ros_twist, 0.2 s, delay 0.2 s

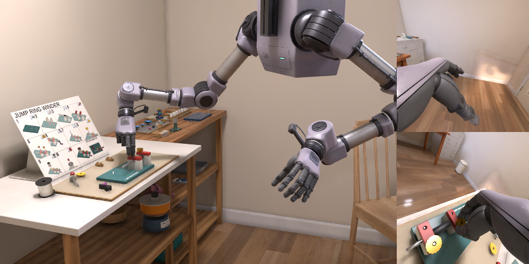R 517 -362 96, 0 1 -100, 20 98 1, 17, tips 15 30 124, 22 61 126, 5 63 125, -12 42 55, -28 39 51. L 243 364 164, 72 -6 -69, -24 -95 -17, 96, tips 15 12 123, 26 -105 124, 5 -106 125, -16 -106 122, -40 -102 103. Base. Camera 823 1462 619, -30 -92 -24, -95 31 -2

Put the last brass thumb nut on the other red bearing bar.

right_twist: {linear: {x: 0.004, y: 0.004, z: -0.001}, angular: {x: 0.01, y: -0.01, z: -1.93}}
right_gripper: {position: 0.002}
right_thumb: {thumb_x: 0.000, thumb_y: 0.000, thumb_z: 0.000}
right_index: {index_x: 0.000, index_y: 0.000, index_z: 0.000}
right_middle: {middle_x: 0.000, middle_y: 0.000, middle_z: 0.000}
right_ring: {ring_x: 0.000, ring_y: 0.000, ring_z: 0.000}
right_little: {little_x: 0.000, little_y: 0.000, little_z: 0.000}
left_twist: {linear: {x: 0.000, y: 0.000, z: 0.000}, angular: {x: 0.00, y: 0.00, z: 0.00}}
left_gripper: {position: 0.096}
left_thumb: {thumb_x: 0.000, thumb_y: 0.000, thumb_z: 0.000}
left_index: {index_x: 0.000, index_y: 0.000, index_z: 0.000}
left_middle: {middle_x: 0.000, middle_y: 0.000, middle_z: 0.000}
left_ring: {ring_x: 0.000, ring_y: 0.000, ring_z: 0.000}
left_little: {little_x: 0.000, little_y: 0.000, little_z: 0.000}
cmd_vel: {linear: {x: 0.000, y: 0.000}, angular: {z: 0.00}}
